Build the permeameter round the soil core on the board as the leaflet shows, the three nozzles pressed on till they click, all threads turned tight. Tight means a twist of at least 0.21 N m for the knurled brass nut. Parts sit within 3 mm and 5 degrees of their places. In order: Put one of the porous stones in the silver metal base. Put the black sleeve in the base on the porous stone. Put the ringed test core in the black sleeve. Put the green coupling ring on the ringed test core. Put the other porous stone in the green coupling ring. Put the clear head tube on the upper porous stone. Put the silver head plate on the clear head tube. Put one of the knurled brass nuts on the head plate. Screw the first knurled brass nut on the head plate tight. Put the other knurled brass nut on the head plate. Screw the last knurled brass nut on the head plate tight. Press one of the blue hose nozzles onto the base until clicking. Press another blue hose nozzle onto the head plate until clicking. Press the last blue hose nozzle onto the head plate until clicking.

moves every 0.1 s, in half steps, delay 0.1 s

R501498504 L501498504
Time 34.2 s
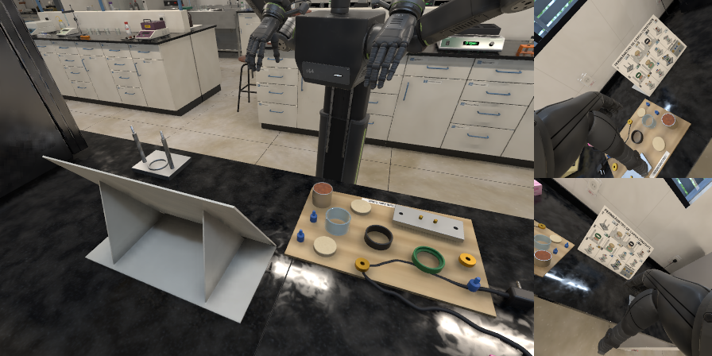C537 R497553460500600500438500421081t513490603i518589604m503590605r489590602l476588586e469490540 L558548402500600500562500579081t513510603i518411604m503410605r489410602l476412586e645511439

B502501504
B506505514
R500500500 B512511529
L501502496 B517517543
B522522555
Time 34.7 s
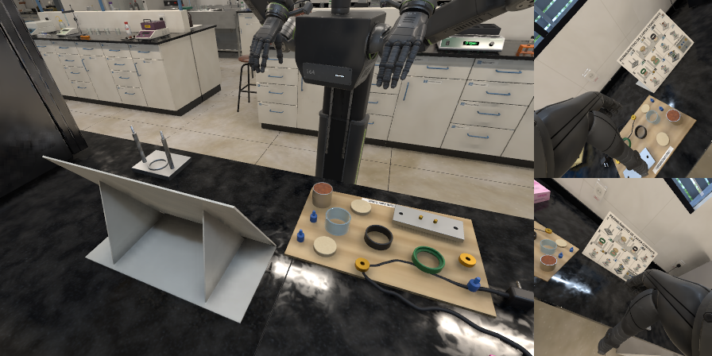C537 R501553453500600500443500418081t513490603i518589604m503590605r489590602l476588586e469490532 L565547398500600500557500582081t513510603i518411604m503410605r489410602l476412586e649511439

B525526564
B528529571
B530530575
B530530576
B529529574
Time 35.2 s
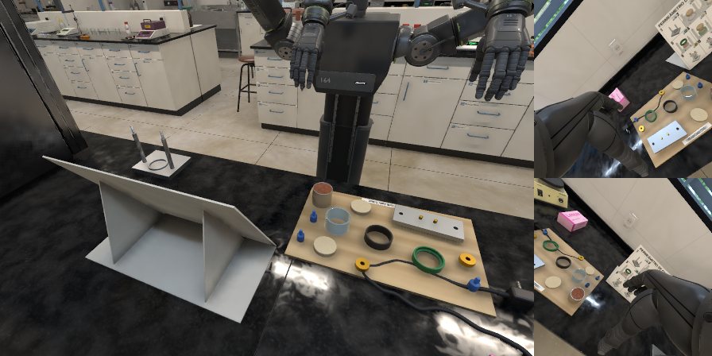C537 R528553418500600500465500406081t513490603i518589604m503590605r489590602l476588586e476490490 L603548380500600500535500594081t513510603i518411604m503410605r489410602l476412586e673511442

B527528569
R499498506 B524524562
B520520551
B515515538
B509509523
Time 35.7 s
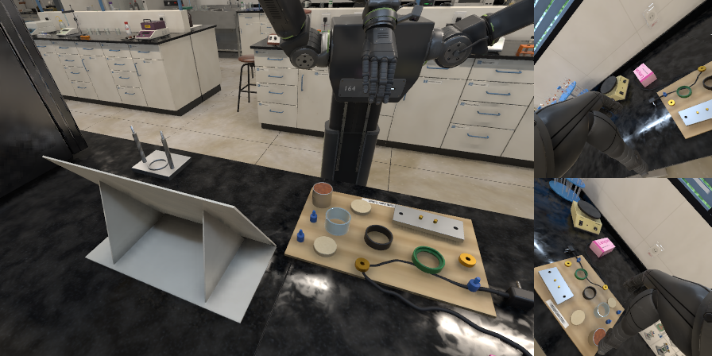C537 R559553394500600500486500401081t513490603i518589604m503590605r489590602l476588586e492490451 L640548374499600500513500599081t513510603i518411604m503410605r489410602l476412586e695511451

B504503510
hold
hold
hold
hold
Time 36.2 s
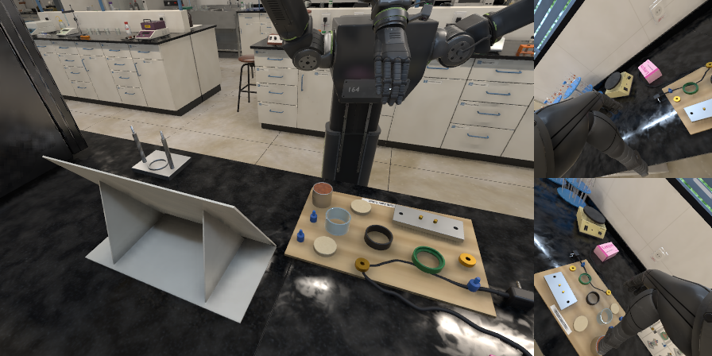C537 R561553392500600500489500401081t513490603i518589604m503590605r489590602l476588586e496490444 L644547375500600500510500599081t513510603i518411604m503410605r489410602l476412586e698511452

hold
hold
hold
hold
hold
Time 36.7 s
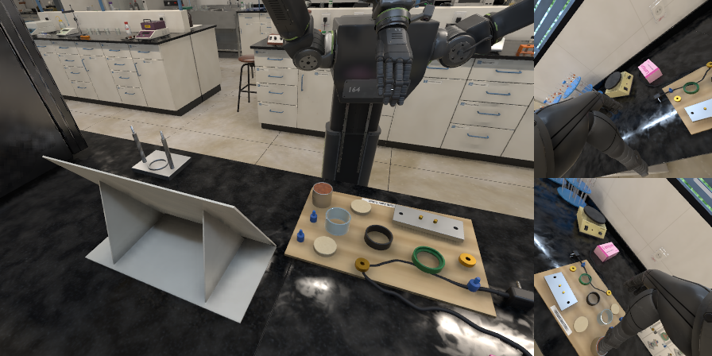C537 R562553392500600500489500401081t513490603i518589604m503590605r489590602l476588586e496490444 L644548374500600500510500599081t513510603i518411604m503410605r489410602l476412586e698511452

Ri501500500r500491501l500498501
Rm501500500r500464495l502480506
Ri502500500m502500500r502446473l505455497
Rr502457456l506449473
Rl503468461
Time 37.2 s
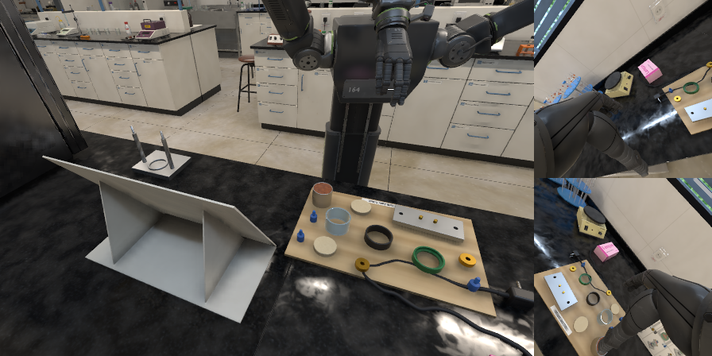C537 R562553392500600500489500401081t513490603i519589604m505590605r490542587l479553589e496490444 L644548374500600500510500599081t513510603i518411604m503410605r489410602l476412586e698511452

Rl502490471
Rl500500486
Ri500499500r500501496
R491506495500498500500t500505501i500494501m500495500l500500497
R481516485500494500500
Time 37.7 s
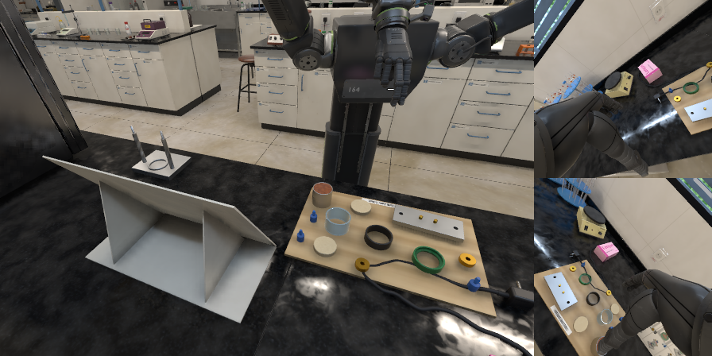C537 R562553392500600500489500401081t513490603i520588605m505589605r491534557l482532551e496490444 L644548374500600500510500599081t513510603i518411604m503410605r489410602l476412586e698511452

R461534464500488500500t500505501m500495500
R441556441500480500500t500506501i500497500m500498500r500500499
R423574420500474500500t500515502i500493501m500494500r500500498l501501498
R412590410500468500500t500501500i500501500m500499500r500500499l501500500e430580471
R409602408498468500500t500496499i500502500
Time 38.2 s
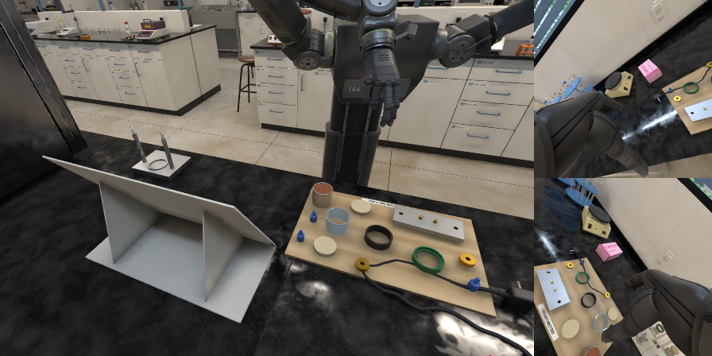C537 R553562381500600501501501400065t513503606i520579606m505581605r491534555l482533549e489497441 L644548374500600500510500599081t513510603i518411604m503410605r489410602l476412586e698511452

R412614412498468498500r500500501l500500501e434606469
R417624417498470498500e442612467
R419630420498472500500t500499500e448624466
R424634424498476500500
R427636429496482501500
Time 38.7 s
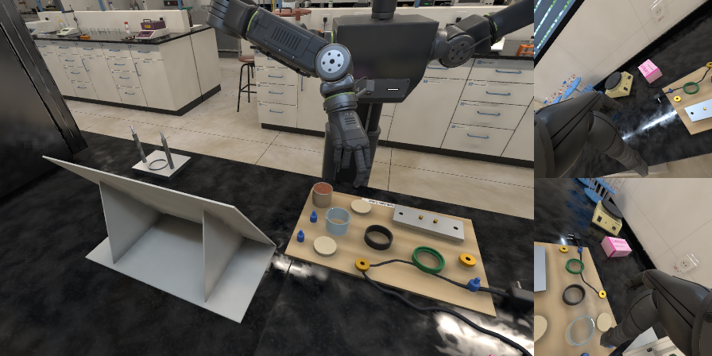C537 R537585364500600501522501403074t513496604i520582606m505583605r491534556l482533550e477517434 L644548374500600500510500599081t513510603i518411604m503410605r489410602l476412586e699511452

R441632441496486501500e489592471
R456622459e494588475
R474600476e497576480
R486574488e500554486
R493546497e504530489
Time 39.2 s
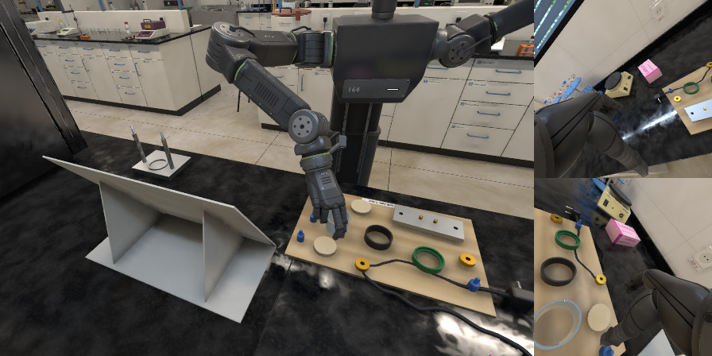C537 R527609354500600501530501405074t513496605i520582606m505583605r491534556l482533550e474536429 L644548374500600500510500599081t513510603i518411604m503410605r489410602l476412586e699511453

R498524500e503516493
R498510502500500500500
hold
hold
R500498502
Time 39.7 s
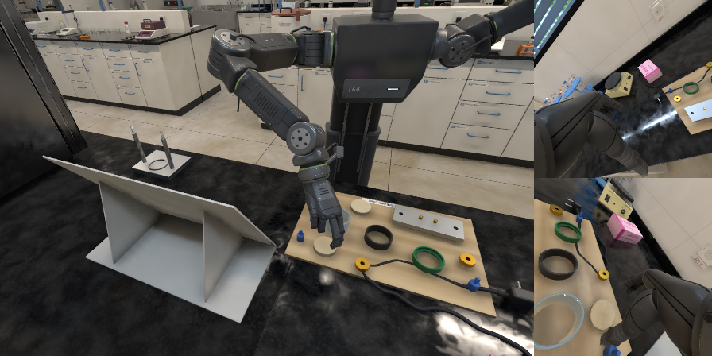C537 R527614353500600500530500405074t513496605i520582606m505583605r491534556l482533550e474539428 L644548374500600500510500599081t513510603i518411604m503410605r489410602l476412586e699511453

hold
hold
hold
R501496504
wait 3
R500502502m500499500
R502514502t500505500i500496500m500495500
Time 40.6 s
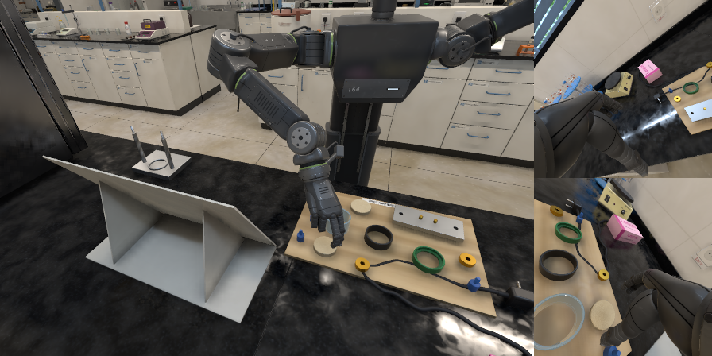C537 R527614353500600500530500405074t513496605i520582606m505583605r491534556l482533550e474539428 L644548374500600500510500599081t513510603i518411604m503410605r489410602l476412586e699511452

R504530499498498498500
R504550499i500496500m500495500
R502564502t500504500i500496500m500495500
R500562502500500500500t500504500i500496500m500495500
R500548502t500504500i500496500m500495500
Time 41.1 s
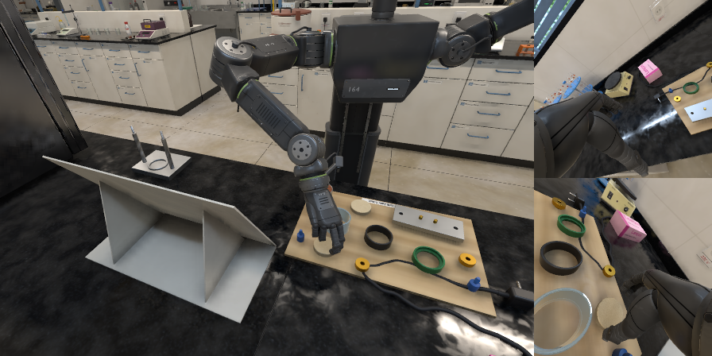C537 R527622353500600500531500405061t513502605i520576606m505576605r491534556l482533550e475543426 L644548374500600500510500599081t513510603i518411604m503410605r489410602l476412586e699511452

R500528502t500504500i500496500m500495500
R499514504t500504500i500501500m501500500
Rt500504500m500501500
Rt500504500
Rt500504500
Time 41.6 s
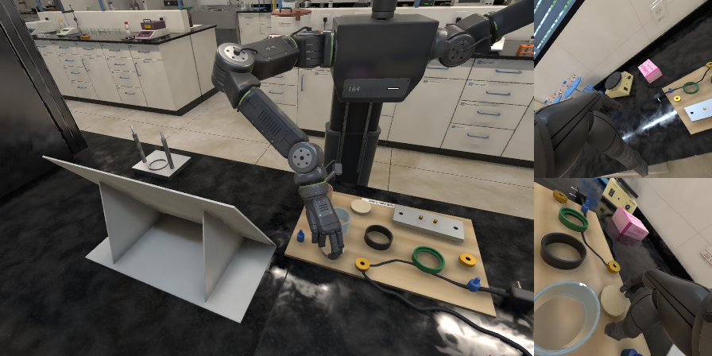C537 R528625353501600498530498405054t513508605i520575605m505573605r491534556l482533550e475547425 L644548375500600500510500599081t513510603i518411604m503410605r489410602l476412586e699511452

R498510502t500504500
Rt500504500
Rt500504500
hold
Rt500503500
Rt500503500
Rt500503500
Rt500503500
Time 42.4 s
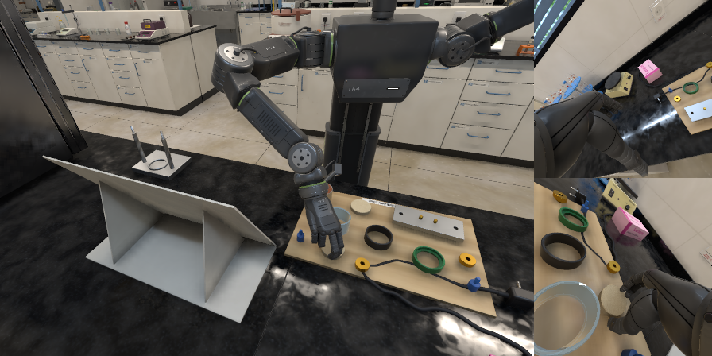C537 R528625353501600498531498405045t513517605i520575605m505573605r491534556l482533550e475547425 L644548374500600500510500599081t513510603i518411604m503410605r489410602l476412586e698511452

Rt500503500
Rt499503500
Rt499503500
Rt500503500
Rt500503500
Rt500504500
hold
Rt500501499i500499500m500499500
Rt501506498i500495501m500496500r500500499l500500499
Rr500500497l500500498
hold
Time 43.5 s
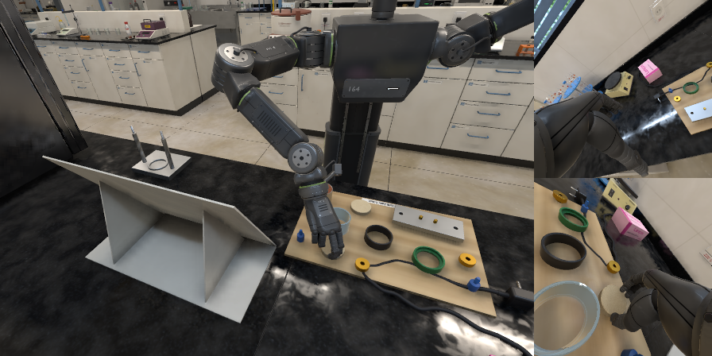C537 R528625353501600498531498405037t513524604i520575605m505572605r491534555l482533550e475547425 L644548374500600500510500599081t513510603i518411604m503410605r489410602l476412586e698511452

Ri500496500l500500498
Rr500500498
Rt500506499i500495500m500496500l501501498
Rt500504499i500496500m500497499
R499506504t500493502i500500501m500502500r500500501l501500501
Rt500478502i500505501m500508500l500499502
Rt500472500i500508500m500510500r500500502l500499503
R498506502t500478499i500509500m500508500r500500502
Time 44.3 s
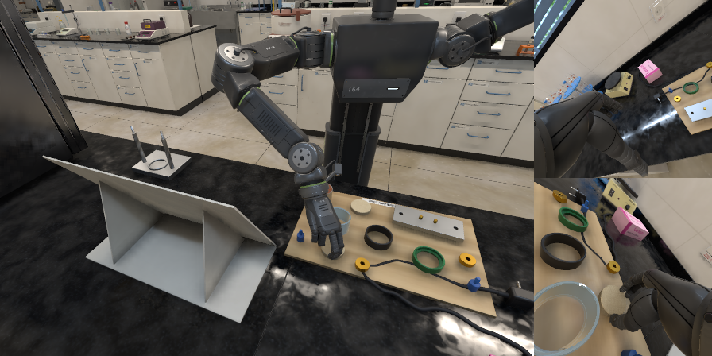C537 R528625353501600499530498405045t512518606i520575606m505575605r492534553l482533548e475547425 L644548374500600500510500599081t513510603i518411604m503410605r489410602l476412586e698511452

Ri501507499
R498498502r500500502l500500501
R499480504i500499500r500500501
R497460505i500498500
R497440505
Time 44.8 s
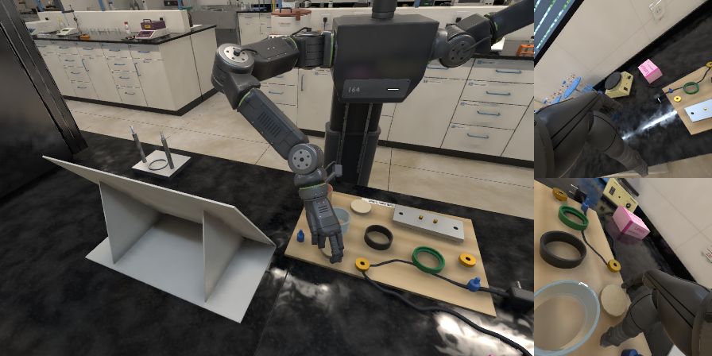C537 R527625353500600500530500405075t512496605i520585605m505582605r492534555l482533550e475546425 L644548374500600500510500599081t513510603i518411604m503410605r489410602l476412586e699511452

R497434505
R496440503
R499456504e499470506
hold
R500488502
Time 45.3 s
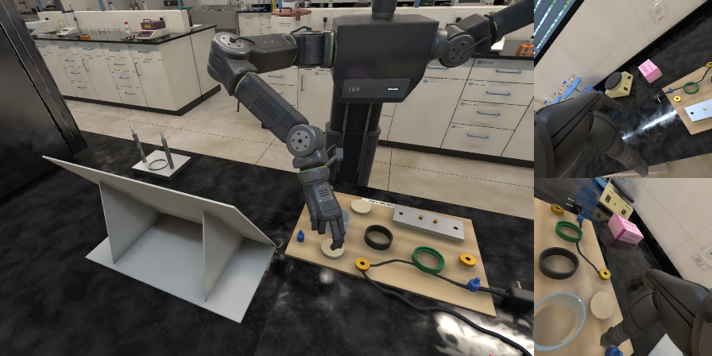C537 R527614353500600500530500405074t512496605i520583605m505582605r492534555l482533550e474540428 L644548374500600500510500599081t513510603i518411604m503410605r489410602l476412586e699511452

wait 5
R498500502
hold
hold
R510498498
R521498494
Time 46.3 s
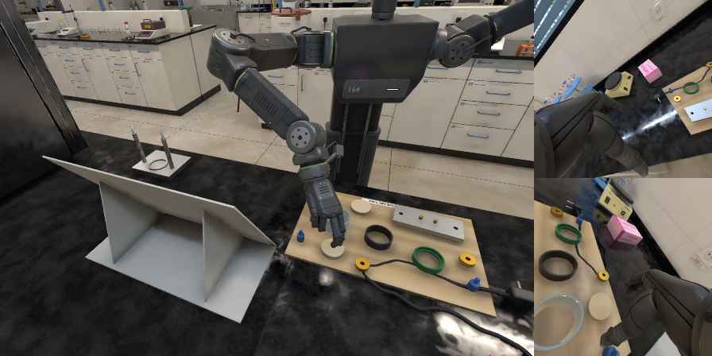C537 R527613353500600500530500405074t512496605i520583605m505582605r492534555l482533550e474539428 L644548374500600500510500599081t513510603i518411604m503410605r489410602l476412586e699511453

R527502491
R523506492
R515506495
hold
hold
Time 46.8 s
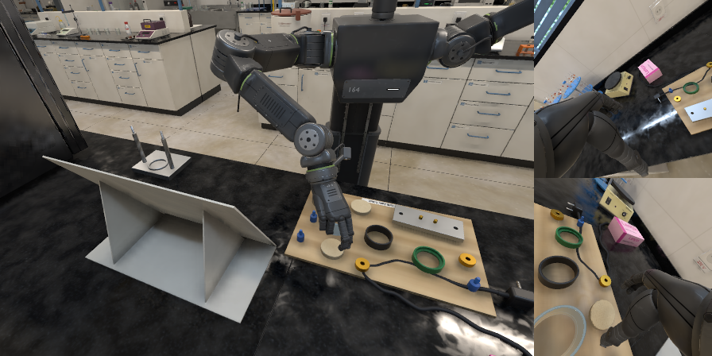C537 R531614351500600500530500405074t512496605i520583605m505582605r492534555l482533550e477539425 L644548374500600500510500599081t513510603i518411604m503410605r489410602l476412586e699511452

hold
R502514502t500502500i500496500m500497500
R504530499t500504500i500494500m500495500
R504552497t500504500i500494500
R502564498t500504500i500494500m500495500
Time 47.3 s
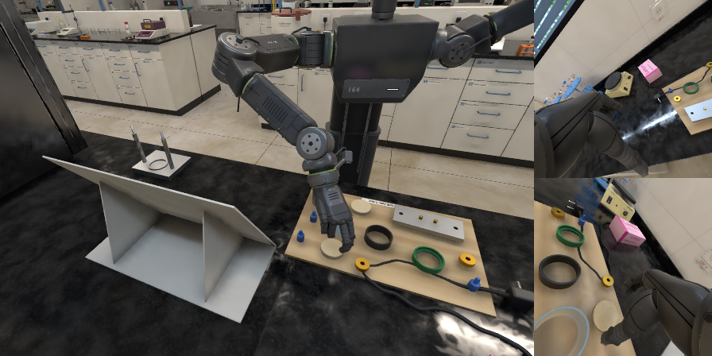C537 R532617351500600500530500405067t513499605i520578605m505579605r492534555l482533550e477541424 L644548374500600500510500599081t513510603i518411604m503410605r489410602l476412586e699511453

R500562502t500504500i500494500m500495500
R500548502t500504500i500494500m500495500
R501528504t500504500i500494500m500495500
Rt500504500i500495500m500495500
Rt500504500i500495500m500495500
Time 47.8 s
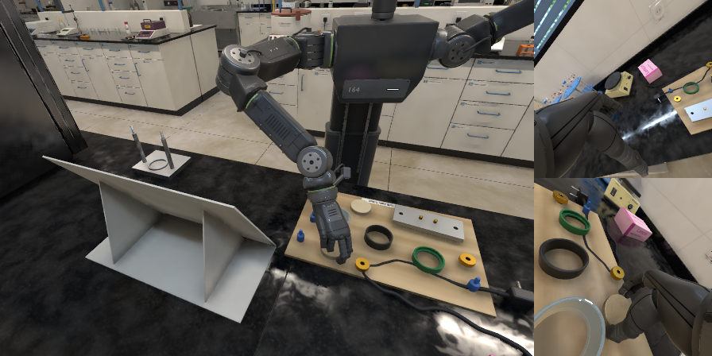C537 R532627351500600500531500405053t513504605i520569605m505572605r492534555l482533550e479547422 L644548374500600500510500599081t513510603i518411604m503410605r489410602l476412586e699511453

Rt500504500i500495500m500495500
Rt500504500i500500501m500495500
Rt500501500i500499500m500499500
Rt500508500i499496500m500497499r500500499l500500499
Rt501515499i499492499m500494498r500500497l501500498
Rt501520498i499491499m500491498
Rt501519498l501501498
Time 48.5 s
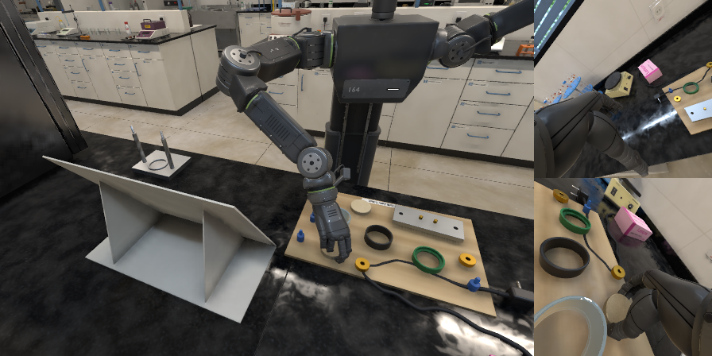C537 R532627351500600500530500405047t513507605i520565606m505567605r492534554l482533549e479548422 L644548374500600500510500599081t513510603i518411604m503410605r489410602l476412586e699511453

Rt501520497i499490498m500490498r500500498l501500498
Rr500500498
Rr500500498l500500498
hold
R498490502r500500498l500500498
R500474502
R500460502
R501456504r500501498l500501499
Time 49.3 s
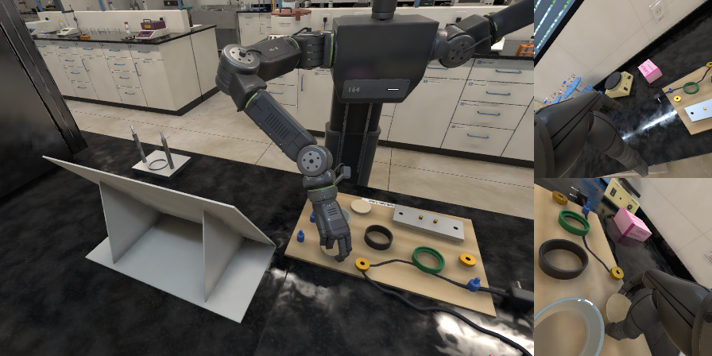C537 R532625351500600500530500405046t513508604i520565605m505567605r492534549l482533544e479547422 L644548374500600500510500599081t513510603i518411604m503410605r489410602l476412586e699511453

R501462504
hold
hold
hold
hold
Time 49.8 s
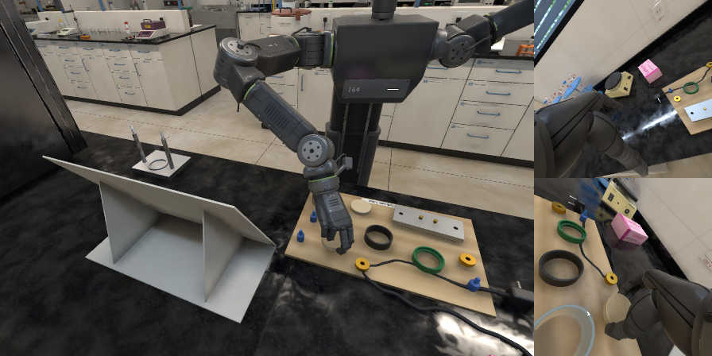C537 R532620351500600500530500405046t513508604i520565605m505567605r492535548l482534544e478543423 L644548374500600500510500599081t513510603i518411604m503410605r489410602l476412586e699511453

R500498502
Re498516500
Re491534506
Re484552511
Re484562515
Re486556515
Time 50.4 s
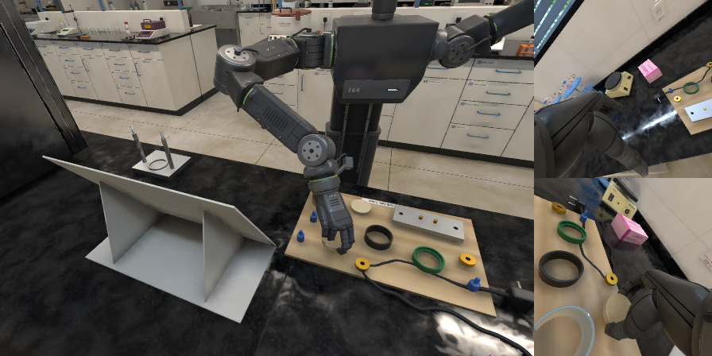C537 R532620351500600500530500405046t513508604i520565605m505567605r492535548l482534544e477547424 L644548374500600500510500599081t513510603i518411604m503410605r489410602l476412586e699512453

Rt500519498r499501499l500501499
R498498502
hold
hold
hold
R498482502
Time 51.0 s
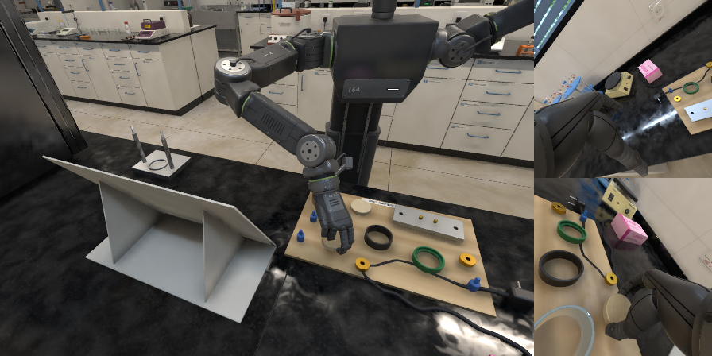C537 R532620351500600500531500405046t512508605i520565605m505567605r491535547l482535543e475554426 L644548374500600500510500599081t513510603i518411604m503410605r489410602l476412586e699511453

R498464502
R500428502
R500396502
R500368502
R500352502
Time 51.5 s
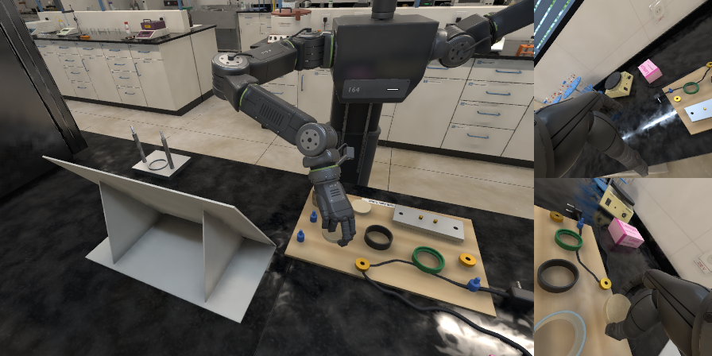C537 R532611351500600500530500405046t512508605i520565605m505567605r491535547l482535543e474550427 L644548374500600500510500599081t513510603i518411604m503410605r489410602l476412586e699511453

R501346504
R501348504
R501364504
R500386502
R500416502
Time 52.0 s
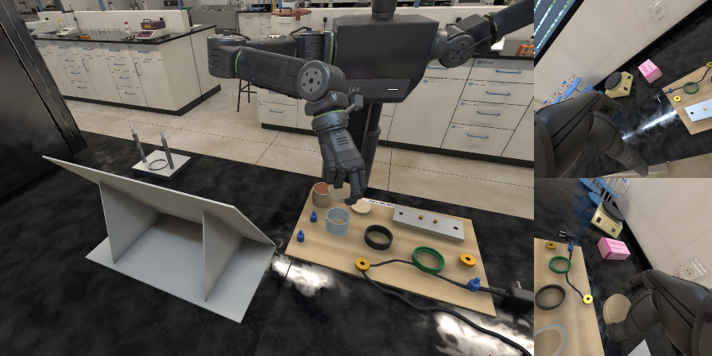C537 R532582351500600499530499405046t512508605i520565605m505567605r491535547l482535543e473538429 L644548374500600500510500599081t513510603i518411604m503410605r489410602l476412586e699511453

R501442504e508468501
R499466504e504480501
R498482502
hold
hold
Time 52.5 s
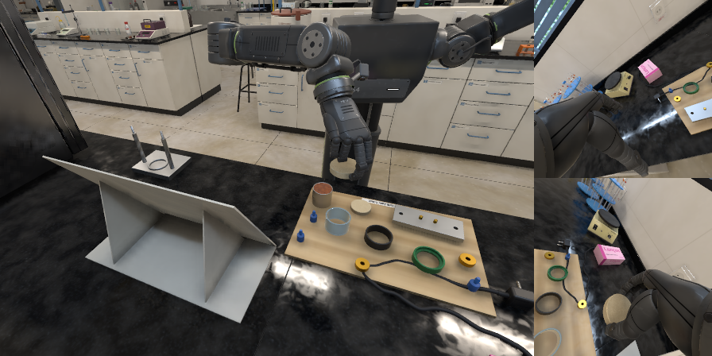C537 R532570351500600500530500405046t512508605i520565605m505567605r491535547l482535543e474533429 L644548374500600500510500599081t513510603i518411604m503410605r489410602l476412586e699511452

hold
R493504505503508491500
R486510511509514480500
R472518515518528460500
R461522521525538443500
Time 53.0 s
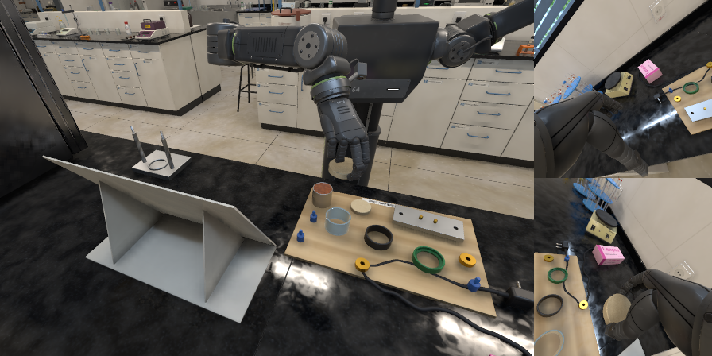C537 R531571351506600502526500403046t512508605i520565605m505567605r491535547l482535543e473534430 L644548374500600500510500599081t513510603i518411604m503410605r489410602l476412586e699511452

R451522525530552426500t502520498i500491499r500501500
R444518528536560413500
R438508527538568404500
R433494524541572398500
R428480518539574396500
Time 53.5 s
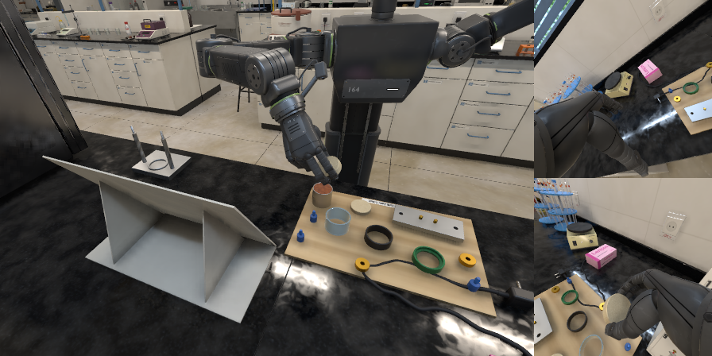C537 R523574356560580510493518402046t512508605i521565605m505567605r491536547l482535543e464543440 L644548374500600500510500599081t513510603i518411604m503410605r489410602l476412586e699511453

R425468515539574394500
R419456512537572394500e463524583
R414446509534570393500e469516580
R406438506532570391500e477512577
R401432505530568389500e481510576
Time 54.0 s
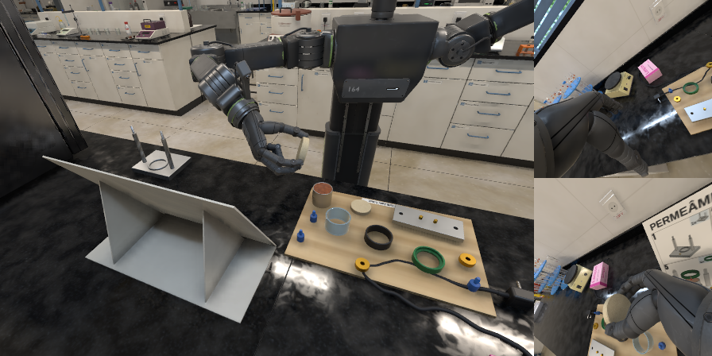C537 R509565358597519482474556421046t512508605i521565605m505567605r491536547l482535543e456549457 L644548374500600500510500599081t513510603i518411604m503410605r489410602l476412586e699511452

R393424506529566385500e484506574
R390420507527562384500
R388418509524558380500
R390418511522554381500
R395422514522550379500
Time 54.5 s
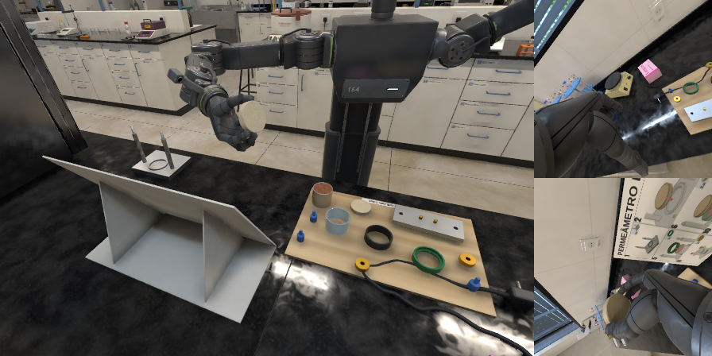C537 R487547357568457440501581442046t512508605i521565605m505567605r491536547l482535543e453550471 L644548374500600500510500599081t513510603i518411604m503410605r489410602l476412586e699511452

R401424515520546377500
R412430517519540373500
R420440518521536371500
R420460520523534370500
R415480525525536372500
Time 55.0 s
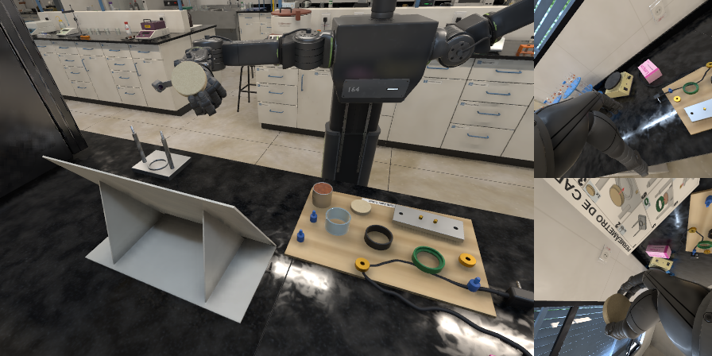C537 R465533359496438421552566446046t513508605i521565605m505567605r491536547l482535543e452549480 L644548374500600500510500599081t513510603i518411604m503410605r489410602l476412586e698511452

R406504532527538376500
R395528540530540379500
R383552554532546381500
R376570568535550382500
R374584584533554385500
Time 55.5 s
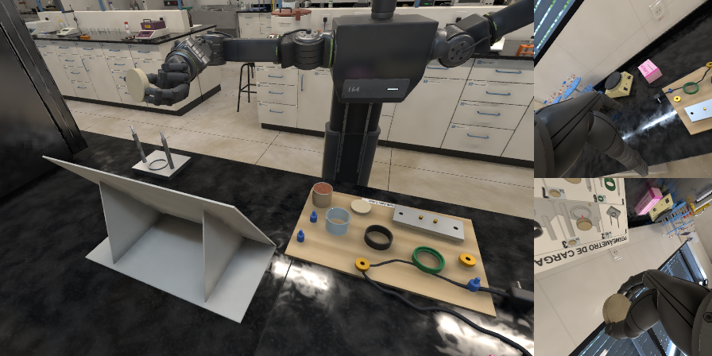C537 R442538366437485424573521435046t513508605i521565605m505567605r491536547l482535543e453547487 L644548374500600500510500599081t513510603i518411604m503410605r489410602l476412586e698511452

R377592598533556387500e506494550
R384596615530560391500
R392596626529562396500t502519498i498491499
R402592638526562402500
R409586647524562405500
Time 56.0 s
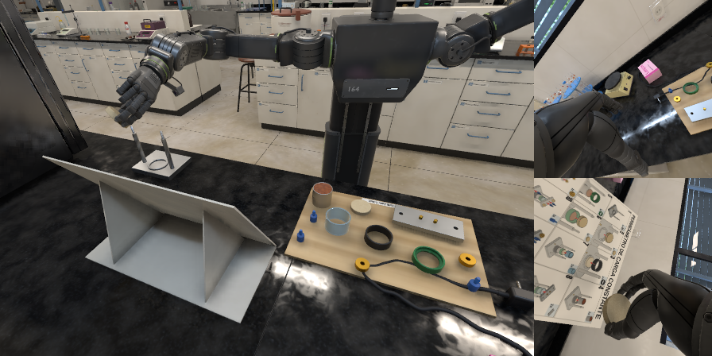C537 R418560388428554457545489411046t514508605i520565606m505567605r491536547l482535543e454545498 L644548374500600500510500599081t513510603i518411604m503410605r489410602l476412586e698511452

R420580660521564407500
R429574668519566410500
R440566673516566414500
R452556669513564419500
R465544652509558432500t500520497
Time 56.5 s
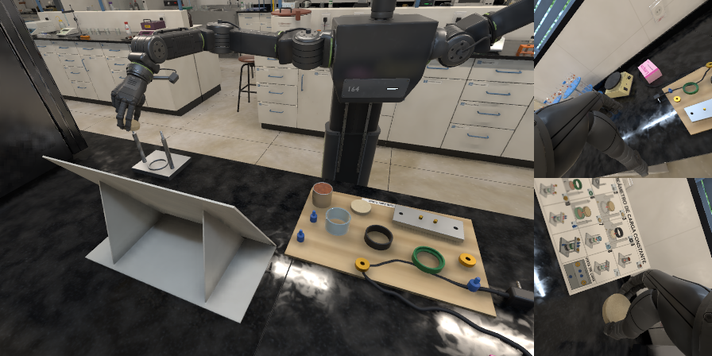C537 R404577421465593491494489401046t514508605i520565606m505566605r491536547l482535543e458542509 L644548374500600500510500599081t513510603i518411604m503410605r489410602l476412586e698511452

R475532630504548442500
R485520600503536459500
R490512573501526471500
R495506543501516484500
Rt499519497
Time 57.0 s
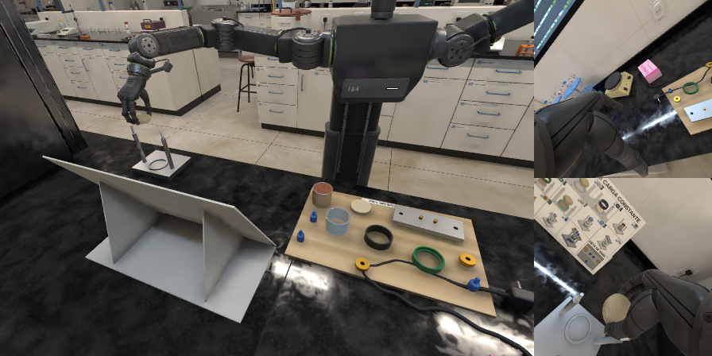C537 R400583443497600499464498407046t514508605i520565606m505567605r491536547l482535543e462541516 L644548374500600500510500599081t513510603i518411604m503410605r489410602l476412586e698511452

hold
hold
R502498502502500500500
hold
hold
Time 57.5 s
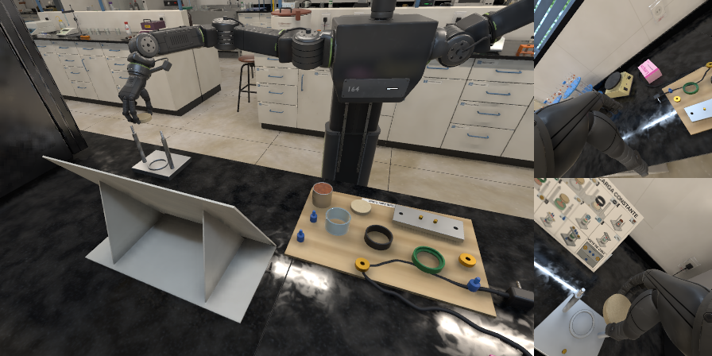C537 R400583445500600500461500408046t512508604i520565606m505567605r491536547l482535543e462541517 L644548374500600500510500599081t513510603i518411604m503410605r489410602l476412586e698511452

hold
R504512497
R505530493
R505566491
R505596493
R504622497
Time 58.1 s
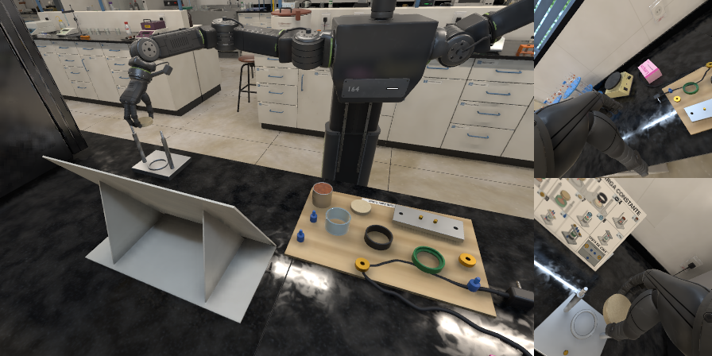C537 R400588444500600500461500408046t512508604i520565606m505567605r491536547l482535543e462542516 L644548374500600500510500599081t513510603i518411604m503410605r489410602l476412586e698511452

R504632499
R502624502
R503606504
R503576504
R503552504t502520498
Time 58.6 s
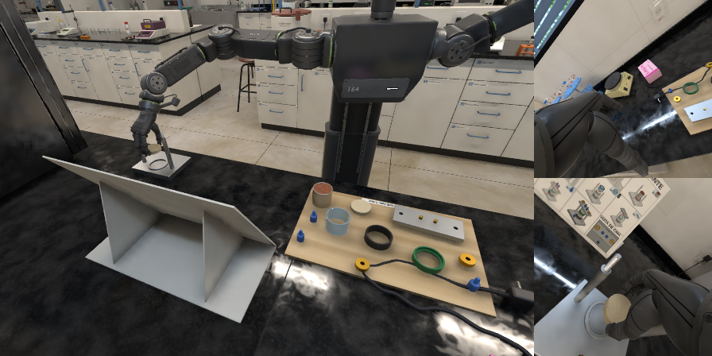C537 R400612443500600500462500408046t512508604i520565606m505567605r491536547l482535543e460547513 L644548374500600500510500599081t513510603i518411604m503410605r489410602l476412586e698511452

R502528502
hold
hold
hold
hold
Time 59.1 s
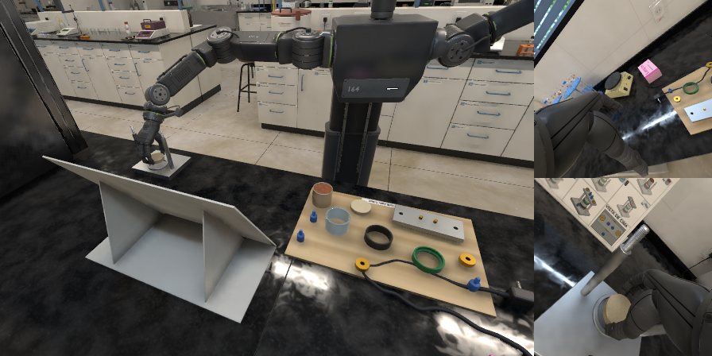C537 R401619443500600500462500408046t513508604i520565606m505567605r491536547l482535543e459549512 L644548374500600500510500599081t513510603i518411604m503410605r489410602l476412586e698511452

hold
hold
R504496501
hold
hold
R502498502
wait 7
R502508500498500500500
R500518500496500501500
